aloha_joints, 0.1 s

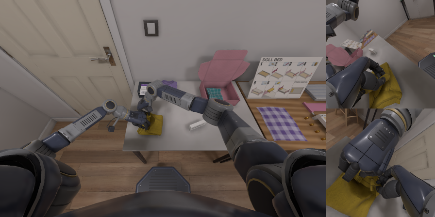R joints -3 61 -76 53 72 -62 -35, 492 104 850, -2 -23 -97, 7 97 -23, 0, tips 16 41 124, 23 55 126, 7 54 125, -10 43 56, -22 42 51. L joints 63 54 -103 86 105 -61 -83, 393 116 850, -2 -22 -97, 7 97 -23, 1, tips 17 -41 123, 23 -58 126, 6 -56 125, -10 -43 56, -22 -42 51. Torso joints 637. Base. Head 0 56. Camera 105 2 1486, 56 0 -83, 0 -100 0
[1.098, 0.937, -1.796, 1.493, 1.832, -1.071, -1.444, 0.02, 0.017, -0.041, 0.123, 0.023, -0.058, 0.126, 0.006, -0.056, 0.125, -0.010, -0.043, 0.056, -0.022, -0.042, 0.051, -0.056, 1.062, -1.332, 0.926, 1.261, -1.090, -0.611, 0.00, 0.016, 0.041, 0.124, 0.023, 0.055, 0.126, 0.007, 0.054, 0.125, -0.010, 0.043, 0.056, -0.022, 0.042, 0.051, 0.637, 0.000, 0.000, 0.000, 0.000, 0.978]

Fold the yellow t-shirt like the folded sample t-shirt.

[1.110, 0.921, -1.793, 1.447, 1.851, -1.099, -1.509, 0.00, 0.017, -0.053, 0.119, 0.022, -0.048, 0.122, 0.006, -0.049, 0.122, -0.010, -0.043, 0.056, -0.021, -0.042, 0.051, -0.106, 1.061, -1.328, 0.867, 1.261, -1.069, -0.609, 0.00, 0.016, 0.054, 0.118, 0.022, 0.046, 0.122, 0.006, 0.047, 0.122, -0.010, 0.042, 0.056, -0.021, 0.041, 0.051, 0.636, 0.000, 0.000, 0.000, 0.000, 0.978]
